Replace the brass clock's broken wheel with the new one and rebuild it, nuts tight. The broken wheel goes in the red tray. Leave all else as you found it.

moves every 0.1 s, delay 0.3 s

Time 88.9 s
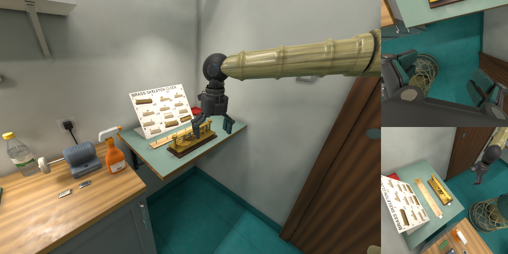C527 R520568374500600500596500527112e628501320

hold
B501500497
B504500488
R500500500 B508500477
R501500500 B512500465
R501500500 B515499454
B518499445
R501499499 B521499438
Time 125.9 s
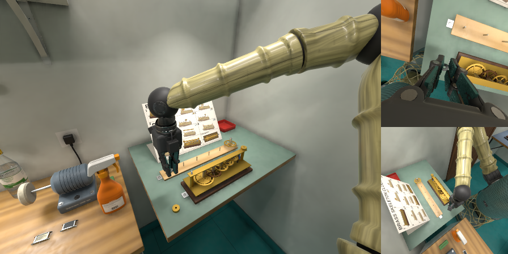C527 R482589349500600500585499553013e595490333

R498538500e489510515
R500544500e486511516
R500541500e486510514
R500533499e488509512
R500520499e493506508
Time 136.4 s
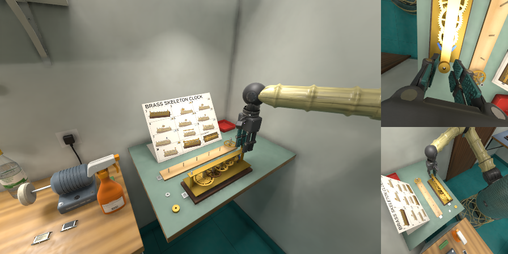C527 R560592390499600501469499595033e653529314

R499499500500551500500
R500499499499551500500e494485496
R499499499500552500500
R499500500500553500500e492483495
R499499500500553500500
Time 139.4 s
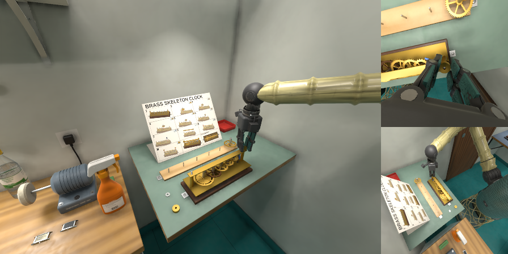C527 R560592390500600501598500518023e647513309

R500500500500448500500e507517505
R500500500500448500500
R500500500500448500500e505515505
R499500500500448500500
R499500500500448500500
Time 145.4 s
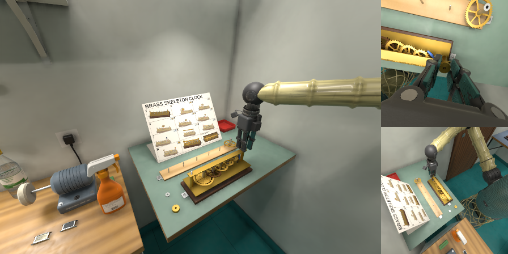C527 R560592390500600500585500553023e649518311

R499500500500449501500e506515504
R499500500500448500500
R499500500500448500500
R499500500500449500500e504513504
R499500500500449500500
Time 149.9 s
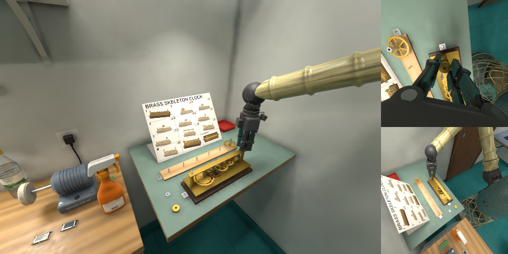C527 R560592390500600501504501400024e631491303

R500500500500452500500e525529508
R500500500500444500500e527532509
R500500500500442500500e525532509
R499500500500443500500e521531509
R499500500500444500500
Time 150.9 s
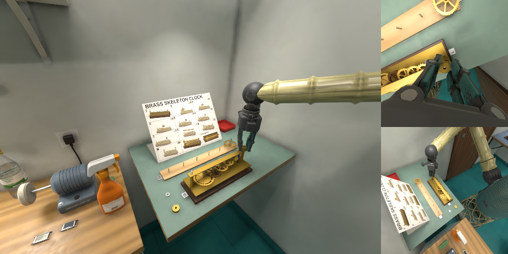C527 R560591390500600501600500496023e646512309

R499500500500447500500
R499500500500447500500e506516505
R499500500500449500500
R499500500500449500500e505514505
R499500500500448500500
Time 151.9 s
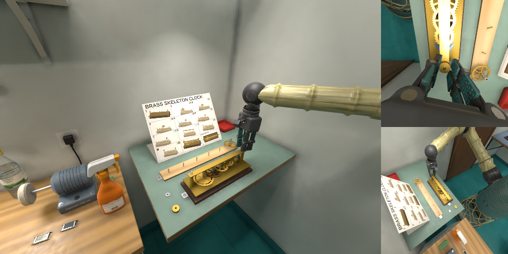C527 R560591390500600500465500594023e653529314

R499500500500448500500
R499499500500448500500
R499498499500448500500
R499498499500458500500e502507502
R500498500500478500500
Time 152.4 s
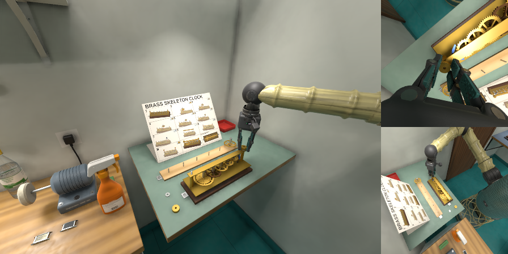C527 R560591390500600500403500524023e655534316

hold
hold
R499494499500504500500
R500489500500509500500
R505486501500519500500
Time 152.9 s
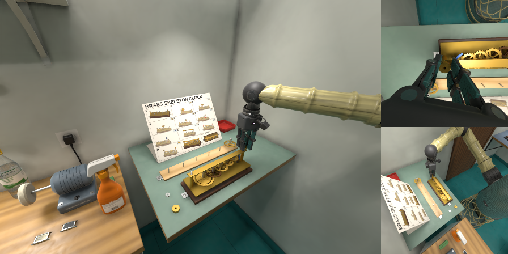C527 R560591390500600501403500476023e655537317

R511487501500529500500
R518492502500537500500e507504491
R524497504500543499500e509508490
R527500505500546499500
R526501504500545500500
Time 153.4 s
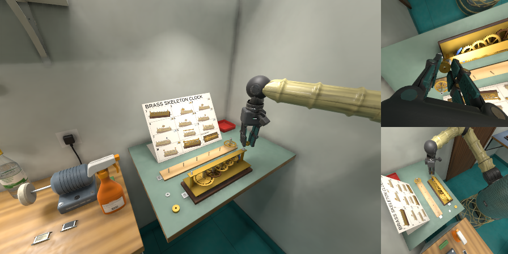C527 R563585391499600501401499510023e656535315

R523504503500542500500
R520509503500539499500
R516513503500537499500e507510495
R512516502500536500500e507513496
R508520501500538500500
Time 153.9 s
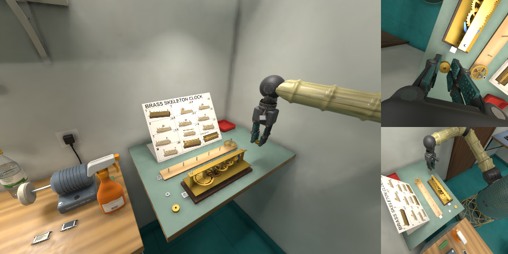C527 R577586394499600501440499580023e661539308

R504523501500540500500
R500526500500545500500
R499529499500549500500e502507500
R500530499500550500500e502508501
R500531500500550500500e502507501
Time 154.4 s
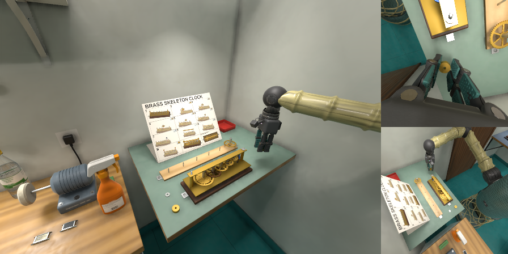C527 R582596395499600500501500600023e664544306

R499527500500539500500
R499524499500527500500
R499515499501514500500
R500508500
hold
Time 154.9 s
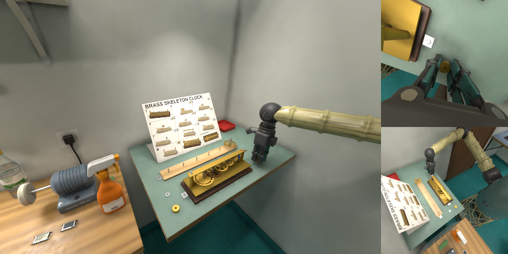C527 R582614395499600500580500560023e665547307

hold
hold
hold
R499501500500500500510
hold
hold
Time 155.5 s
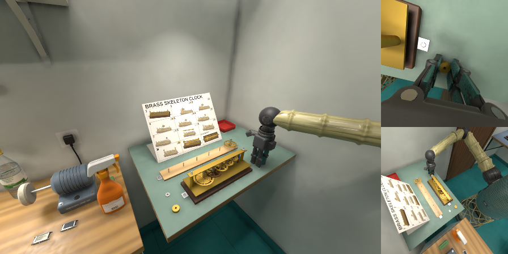C527 R582617395499600501585500553023e665548307

hold
R499496499
R500490499
R500479500500500500490
R499466500
R499458500
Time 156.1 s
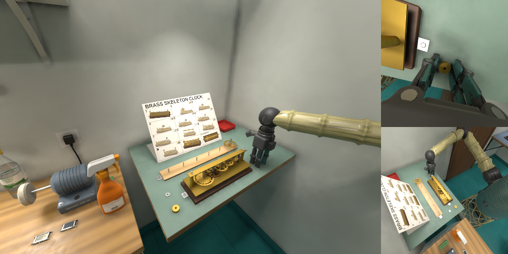C527 R582617395499600501585500553033e665548307

R499456499e499495499
R498460499e499501502
R496470499e497496503
R492478499e494489504
R487483498e493486504
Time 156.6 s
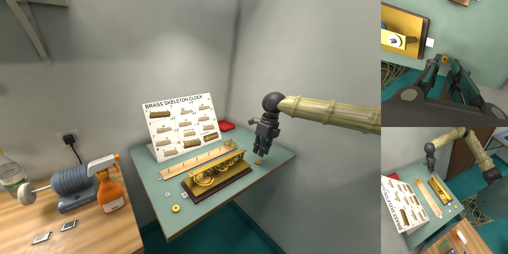C527 R582599395499600501584500554023e665544306

R483488497e492487506
R479492496
R473495495
R466497494
R466501494
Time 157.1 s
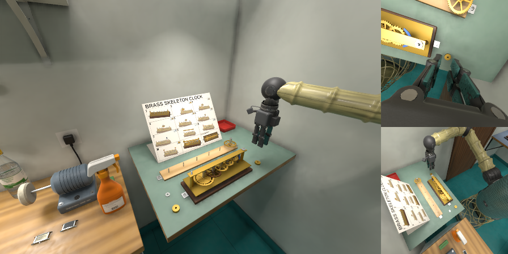C527 R577587394499600501584500553023e662539308

R473506495
R484511497
R493516498e499505505
R497516499e502508503
R499511500e501506502
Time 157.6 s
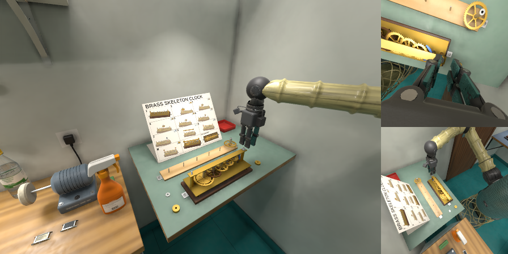C527 R562587391500600501584500553023e655529313

R499505500
hold
R500501499500500500486
hold
hold
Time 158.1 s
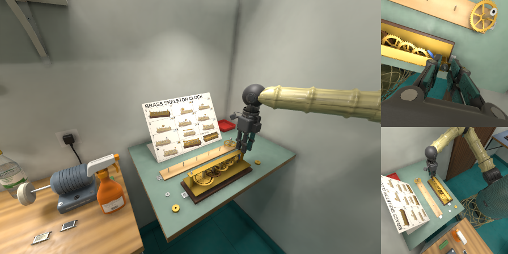C527 R560593390499600501585500553023e654531315

R499500500
hold
R499500500500500500496
R500500500500500500504
hold
hold
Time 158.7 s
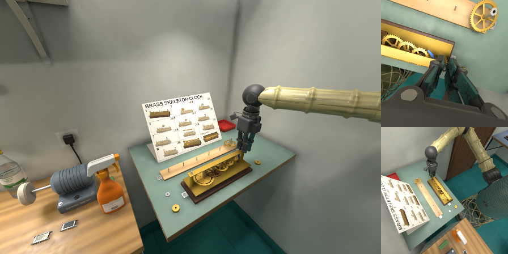C527 R560593390499600501585500553013e654531315

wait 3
R499495500
R499489500
R501482501
R503480505
R508486512
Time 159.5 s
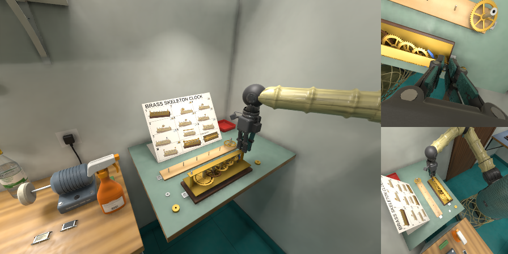C527 R560593390499600500585501553013e654531315

R513493519
R517498524
R518501526e499504506
R516505523e499505506
R513509519e499505505
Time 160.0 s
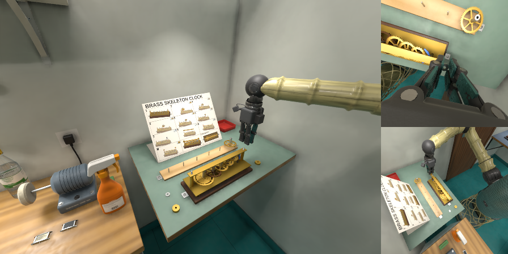C527 R563585395499600500584501553013e653528314

R509513514
R507516511
R505523507
R503529504
R501538501e503513505
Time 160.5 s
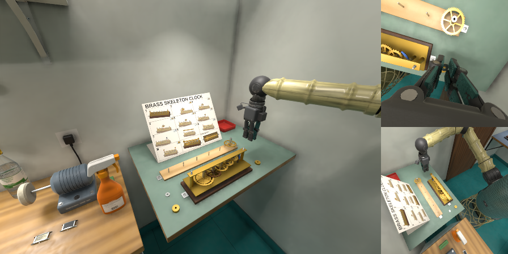C527 R571589407499600500585501553013e652531317

R499544500e503516506
R499542499e502514506
R499532500e502511504
R499519499e500505503
R499510499e500502501
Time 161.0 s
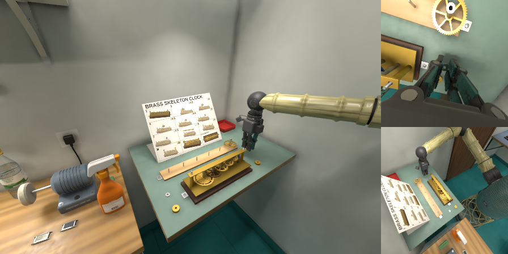C527 R573605410499600500585500553013e653536320

hold
hold
hold
R500500500500500500511
hold
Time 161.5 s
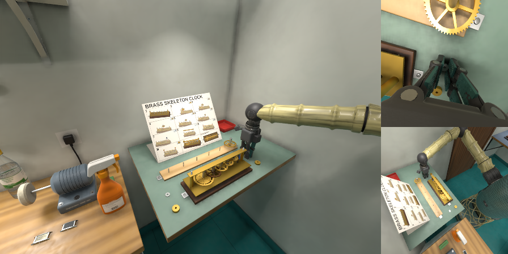C527 R573617410499600501585500553013e653539321

hold
hold
R500497500
R500489500500501500500
R499476500500507500507
R499461499500516500500e499488494
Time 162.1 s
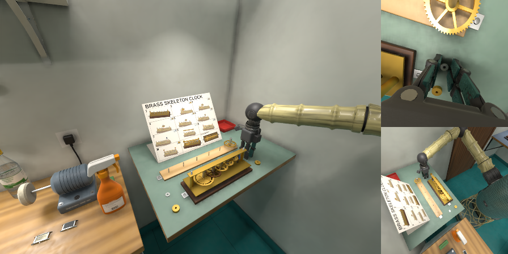C527 R573617410499600500585501553024e653539321

R499453499500522500500e498485493
R499452499500523500500e496482493
R497458497500521500500e495482494
R493467494500518499500e495485496
R487476490500516499500
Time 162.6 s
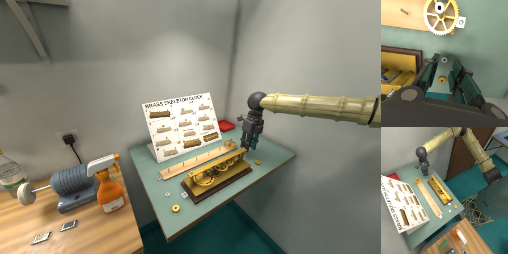C527 R573605409499600501592501539031e653534319

R481485485500515500500
R474492478500517500500
R468496472500521500500
R462499468499524500500e491483499
R459499466499525501500e489482500
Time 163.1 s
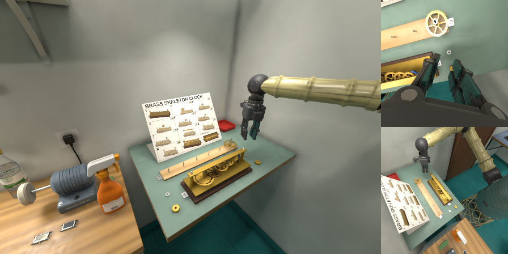C527 R569586406500600501600500504031e650526316

R459499466500526501500e485478500
R459499466500526500500e482475500
R459499465500526501500e479473499
R459499466500526501500e477472499
R464501469499524501500e477475500
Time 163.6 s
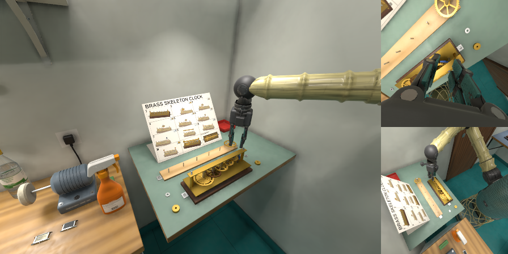C527 R548586388500600501591501458031e644515315

R470505476499519501500e479479501
R480512484500515501500e485487503
R490520491500512501500e491495505
R496520497499508501500e495500506
R499513500e498502504
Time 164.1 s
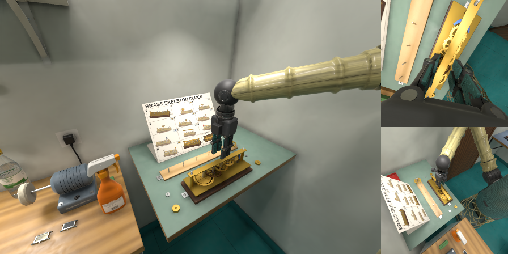C527 R529587371501600501564501423031e632501315

R499506500500500500469e500502502
hold
hold
hold
hold
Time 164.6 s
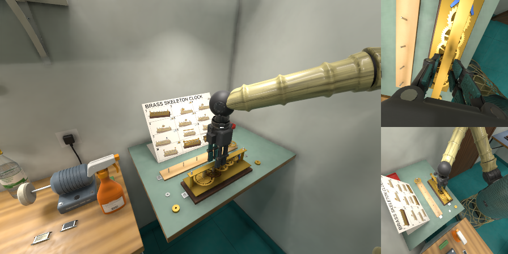C527 R526594369500600500553500415031e629499317

hold
R500494500
R500487500
R500481498
R502479495
R506484488e512502489
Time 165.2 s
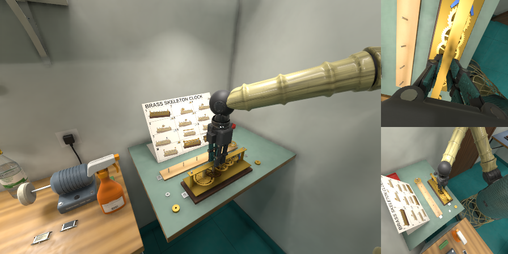C527 R526593369500600501554500416022e629499317

R511491481e523515491
R515497476e532530495
R517500474e536539498
R515504476e531539500
R511508480e524535503
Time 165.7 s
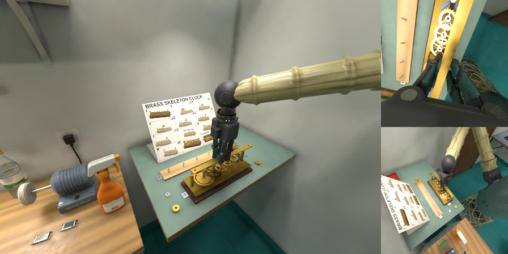C527 R530586363500600501554501416022e635501312

R508513485e518532505
R506519488e515530507
R504524492e509523507
R502529496
R500537498
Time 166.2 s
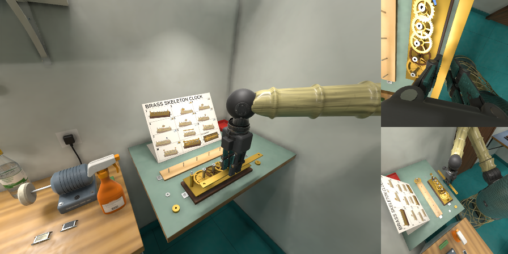C527 R537590352500600501554501416022e650520312

R500543499
R500540499e499512511
R500531499e499510509
R499519499e499506506
R499509499
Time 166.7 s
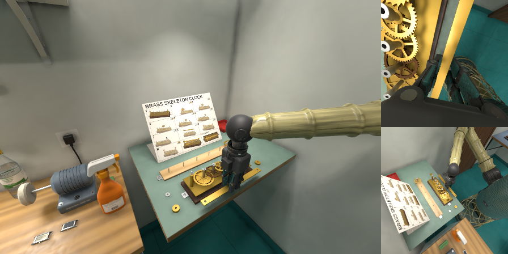C527 R538610350500600500554500416022e652529316

hold
hold
hold
R500500500500500500510
R500500500500500500509
R499500500
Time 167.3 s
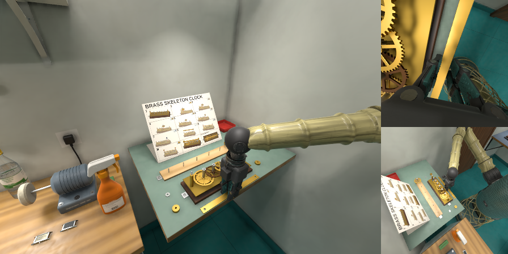C527 R538618350500600501554501416022e651532320

R499500500
R499496500
R500489500
R500476500500500500495
R499462499e503491489
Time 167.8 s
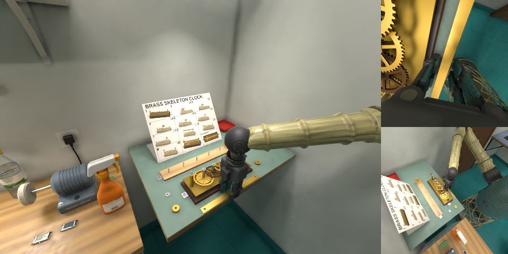C527 R538618350500600501554501416031e651532320

R499452499e503489488
R500449500e501487488
R500454503e501486489
R501464506e499490493
R503476514
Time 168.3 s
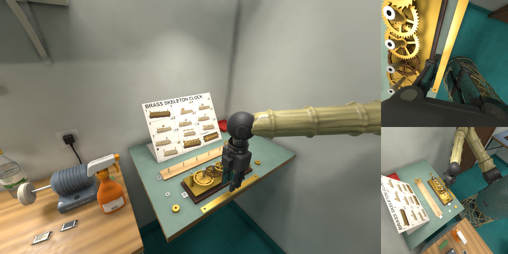C527 R538602350500600501554501416026e652528315

R507488524
R510496535
R512499545e496503509
R513500547e495504511
R512502543e495502510
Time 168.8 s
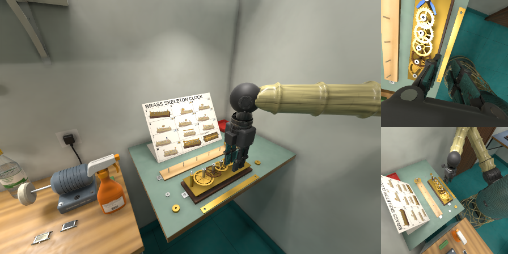C527 R540585356500600501554501416026e652524312

R509506533e496502508
R506512522
R503520513
R501525505
R499523500
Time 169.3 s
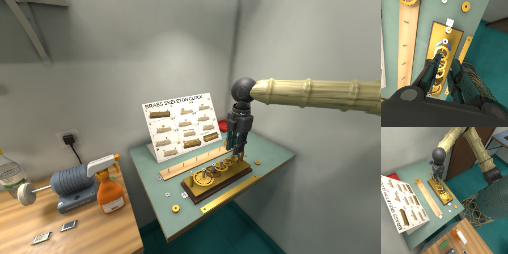C527 R546586378500600500554500416026e649525317

R499515500
R499506500
hold
hold
R500499499500500500474
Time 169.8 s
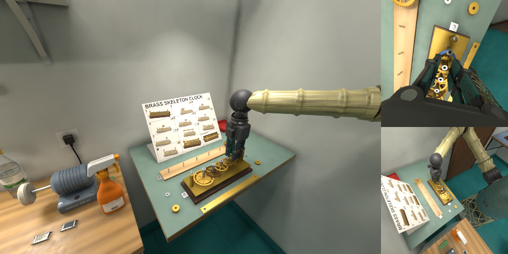C527 R547597382500600501554501416026e649528319

hold
hold
R499500500
hold
hold
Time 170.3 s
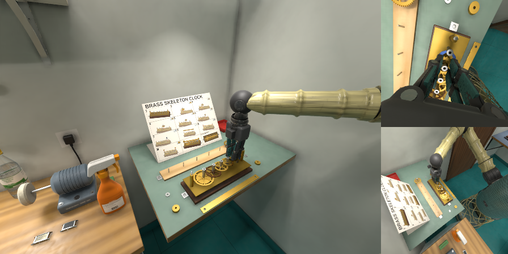C527 R547597382500600501554501416018e649528319

R499495500e501502500
R499488500e501500499
R500475500e500494496
R499465500e499489494
R499463502e496487495
